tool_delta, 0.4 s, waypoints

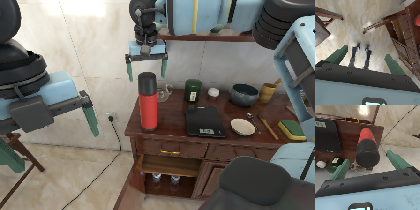R -38 220 484, -4 98 17, -97 0 -25, 110. L -175 207 161, 0 100 0, 79 0 61, 110. Camera 897, 0 59 81, 100 0 0

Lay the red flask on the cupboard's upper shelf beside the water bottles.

R511500558500501500490 L500500500
